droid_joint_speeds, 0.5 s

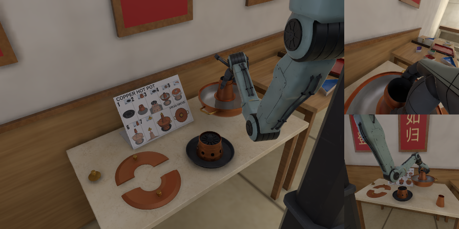R joints 12 17 100 -14 -74 55, 710 -152 275, 37 20 -91, 50 -87 1, 62, tips 18 16 148, 30 97 150, 8 97 150, -13 52 67. Torso joints 740. Base. Camera -330 457 911, 79 -22 -57, -31 -95 -6

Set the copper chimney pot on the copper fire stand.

[-0.39, -0.32, 0.67, -0.38, -0.48, 0.38, 0.60, 0.000, 0.000, 0.000, 0.000, 0.000, 0.000, 0.000, 0.000, 0.000, 0.000, 0.000, 0.000, 0.000, 0.000, 0.000, 0.000]
